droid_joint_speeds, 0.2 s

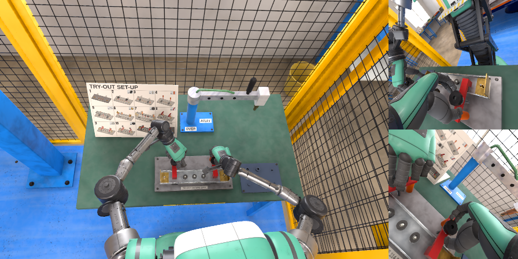R joints 48 44 -67 113 29 -71 55, 469 -93 116, 0 -1 -100, 98 19 0, 43, tips 15 18 124, 24 76 125, 6 76 125, -10 40 66, -21 39 59. L joints 69 26 -77 62 107 -91 -102, 470 97 117, 0 1 -100, 72 70 1, 43, tips 15 -18 124, 24 -76 125, 6 -76 125, -10 -40 66, -22 -39 59. Torso joints 381. Base. Camera 35 126 1336, 44 -10 -89, -5 -100 8

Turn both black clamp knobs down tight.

[0.25, 0.31, -0.15, -0.20, 1.12, 0.98, -1.73, 0.55, 0.000, 0.000, 0.000, 0.000, 0.000, 0.000, 0.000, 0.000, 0.000, 0.000, 0.000, 0.000, 0.000, 0.000, 0.000, -0.33, 0.81, 0.20, 1.17, -0.19, 1.35, 2.00, 0.55, 0.000, 0.000, 0.000, 0.000, 0.000, 0.000, 0.000, 0.000, 0.000, 0.000, 0.000, 0.000, 0.000, 0.000, 0.000, 0.001, 0.000, 0.000, 0.00]
